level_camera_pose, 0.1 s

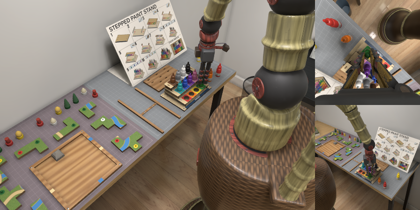R 207 845 985, 0 100 -2, 5 -2 -100, 17. Base. Camera 1722, 0 72 69, 100 0 0
R552711496500600498505498400017 B500500500

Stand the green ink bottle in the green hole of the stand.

R552712496500600498505498400033
